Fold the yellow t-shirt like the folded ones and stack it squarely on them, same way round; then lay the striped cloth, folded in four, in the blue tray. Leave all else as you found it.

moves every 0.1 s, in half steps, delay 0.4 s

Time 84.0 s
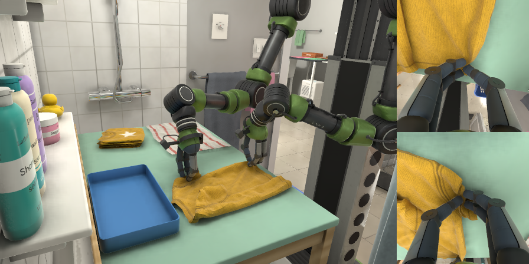C519 R498606438499600500455500589000t500492646i512508647m488508647e556555510 L551601456500600500447500585000t500508645i512497646m488497646e643568440

R502506499t500527483i500477488m500477488
R502504499t500533477i500472484m500472484
hold
hold
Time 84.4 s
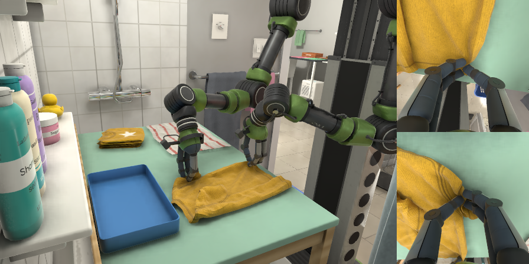C519 R498605438499600500455500589000t500494647i512508648m488507648e556555510 L551601456500600500447500585000t500508645i512497646m488497646e643568440

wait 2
R503490501
R503478501 L503498501
R502466499 L503496501
R504462498499502498500 L503496501498502501500
R503462496 L504494498
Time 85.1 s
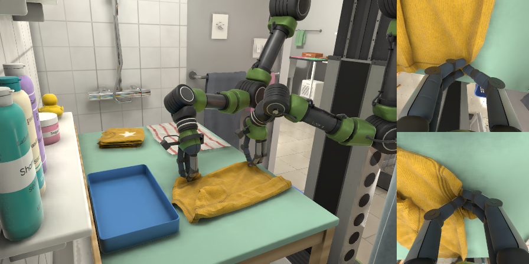C519 R498605437499600500454500589000t500495646i512506647m488506647e556555509 L551601456500600500447500585000t500508645i512497646m488497646e643568440

R504466496
R505470493499500498500 L503494496
R509472487497498499500 L503494496
R511472481 L504494496
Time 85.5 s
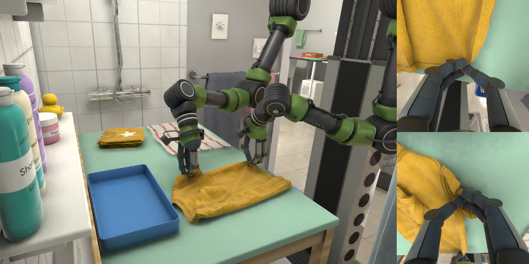C519 R498600437500600500455500589000t500495646i512506647m488506647e555555509 L551601456500600500448500585000t500508645i512497646m488497646e643568440

R515474477496496497500 L506494495
R520476472496496497500 L509494491
R522480469495496498500 L508494489
R523484466495496498500 L508494489
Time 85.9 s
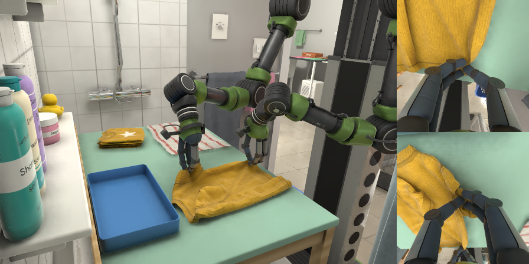C519 R499596435501600499455501589000t500495646i512506647m488506647e555554508 L551600455500600499448500585000t500508645i512497646m488497646e643568440

R522488464 L508496489
R523494466495498498500 L508498489503500501500
R523500466494498496500 L508500489504500503500
R523508466494496496500 L510502488505500502500
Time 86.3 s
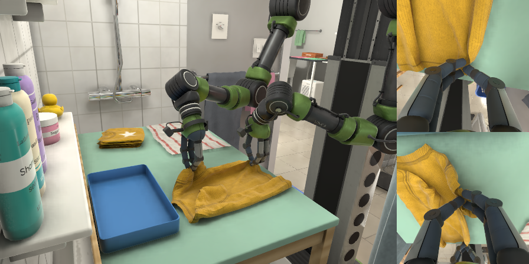C519 R502593430502600497453504588000t500495646i512506647m488506647e555553506 L552599454500600500448500585000t500508645i512497646m488497646e644568440

R522512464494496496500 L510504488505500502500
R524518463495496498500 L511506486505500502500
R525524461493498499500 L511508486506500504500
R527530460493496499500 L511510486
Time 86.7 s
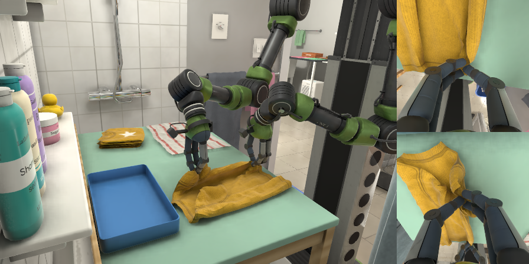C519 R505593425503600494452507587000t500495646i512506647m488506647e555553504 L553599452499600501448499585000t500508645i512497646m488497646e645568440

R526532462492498497500 L509510487504500504500
R520524472495498498500 L507508492504500503500
R512514485 L504504496
hold
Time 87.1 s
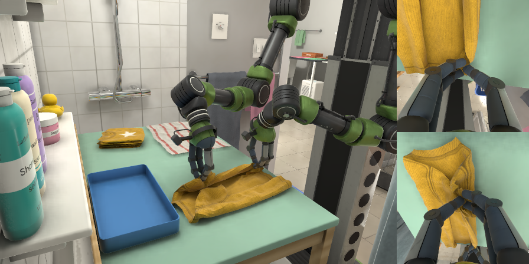C519 R509596418504599491450510586000t500495646i512506647m488506647e556552502 L554600450498600504448495585000t500508645i512497646m488497646e648568441

hold
hold
hold
hold
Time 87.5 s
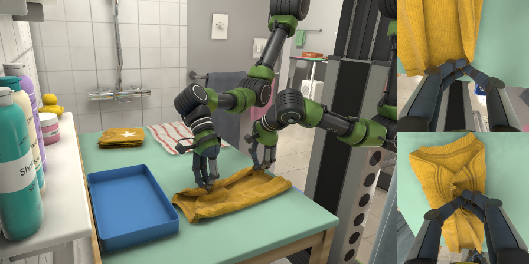C519 R511599414505599489449512585000t500495646i512506647m488506647e557552501 L555601448497600506448493585000t500508645i512497646m488497646e649567442

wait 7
Rt500529480i500476486m500476486 L503500501t500472483i500519489m500521488
R502498499503500501500t500513490i500490493m500490493 L504502498499500498500t500487491i500506495m500507494
R504498498t500491498i500508498m500509498 L505504497t500506499i500488500m500489500
R504498496t500482500i500516500m500517500 L504504496497498499500t500515501i500482501m500481501
R506500495t500479501i500518501m500519501 L506502495497498499500t500518502i500479502m500479502
R507498492501500502500t500485502m500513502 L506502495t500514502i500486502m500485501
R507498492503500501500t500495500i500505500m500505500 L507502492497500499500t500505500i500494500m500494500
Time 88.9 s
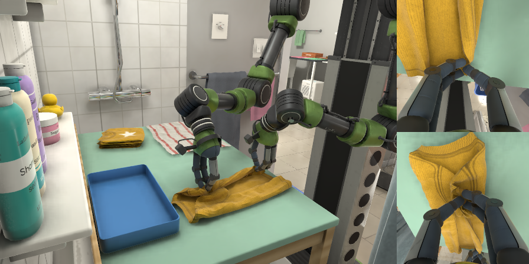C519 R511599414505599490449512586000t500494644i512507645m488506645e557552500 L555602448497600506448494585000t500508644i512495645m488495645e649567442

R506498490i500501500 L507502492497500499500i500499500m500499500
R508498489503498501500t500501500m500499500 L509500491497500499500t500499500m500501500
R507498487 L509500491497500499500
R509496487502500504500 L508500489497500499500m500501500
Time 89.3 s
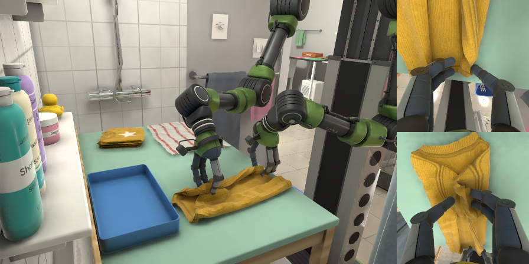C519 R512599413505599491449511586031t500475645i512523646m488523647e557551499 L556602447498600505447495585031t500525646i512477647m488476647e650567442

R511498486 L510500488496500497500
R513498482504500503500 L511498486
R516498478 L513498482497498499500
R516498474 L514498479497498499500
